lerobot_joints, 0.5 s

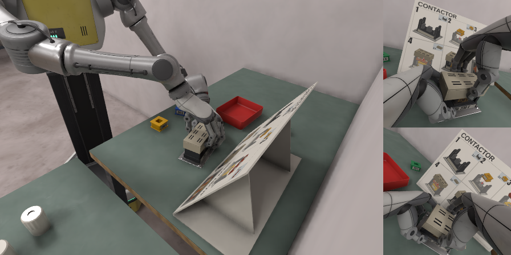R joints 83 3 -70 44 -121 53 -145, 702 236 68, 0 1 -100, 88 48 1, 51, tips 13 17 134, 24 84 135, 7 85 136, -11 85 132. L joints 12 30 -16 106 19 -46 75, 688 257 22, 41 -65 -64, -87 -48 -7, 49, tips 13 -18 134, 26 -80 135, 7 -86 135, -11 -44 66. Torso joints 737. Camera 1140 -105 515, -66 46 -60, 55 84 4
{"right_j1.pos": 83.3, "right_j2.pos": 2.7, "right_j3.pos": -70.1, "right_j4.pos": 44.4, "right_j5.pos": -121.1, "right_j6.pos": 53.1, "right_j7.pos": -144.9, "right_grip.pos": 49, "right_thumb_x.pos": 13.1, "right_thumb_y.pos": 17.1, "right_thumb_z.pos": 134.0, "right_index_x.pos": 24.3, "right_index_y.pos": 84.4, "right_index_z.pos": 135.3, "right_middle_x.pos": 6.7, "right_middle_y.pos": 84.6, "right_middle_z.pos": 135.6, "right_ring_x.pos": -11.1, "right_ring_y.pos": 84.8, "right_ring_z.pos": 131.5, "left_j1.pos": 11.7, "left_j2.pos": 29.5, "left_j3.pos": -16.3, "left_j4.pos": 106.2, "left_j5.pos": 19.1, "left_j6.pos": -45.8, "left_j7.pos": 75.2, "left_grip.pos": 47, "left_thumb_x.pos": 13.2, "left_thumb_y.pos": -17.7, "left_thumb_z.pos": 133.8, "left_index_x.pos": 25.6, "left_index_y.pos": -80.2, "left_index_z.pos": 135.0, "left_middle_x.pos": 6.7, "left_middle_y.pos": -85.5, "left_middle_z.pos": 135.3, "left_ring_x.pos": -11.1, "left_ring_y.pos": -43.5, "left_ring_z.pos": 65.8, "t1.pos": 737.5}

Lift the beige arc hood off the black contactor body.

{"right_j1.pos": 84.4, "right_j2.pos": 3.1, "right_j3.pos": -69.7, "right_j4.pos": 45.0, "right_j5.pos": -120.3, "right_j6.pos": 54.2, "right_j7.pos": -144.8, "right_grip.pos": 35, "right_thumb_x.pos": 16.1, "right_thumb_y.pos": 56.2, "right_thumb_z.pos": 122.5, "right_index_x.pos": 23.4, "right_index_y.pos": 60.4, "right_index_z.pos": 130.0, "right_middle_x.pos": 5.7, "right_middle_y.pos": 67.9, "right_middle_z.pos": 130.9, "right_ring_x.pos": -10.9, "right_ring_y.pos": 77.3, "right_ring_z.pos": 130.6, "left_j1.pos": 11.5, "left_j2.pos": 29.1, "left_j3.pos": -16.5, "left_j4.pos": 105.3, "left_j5.pos": 18.8, "left_j6.pos": -45.1, "left_j7.pos": 74.8, "left_grip.pos": 33, "left_thumb_x.pos": 13.2, "left_thumb_y.pos": -27.6, "left_thumb_z.pos": 132.7, "left_index_x.pos": 25.6, "left_index_y.pos": -76.2, "left_index_z.pos": 134.6, "left_middle_x.pos": 6.5, "left_middle_y.pos": -77.4, "left_middle_z.pos": 134.0, "left_ring_x.pos": -11.1, "left_ring_y.pos": -45.2, "left_ring_z.pos": 60.9, "t1.pos": 736.9}
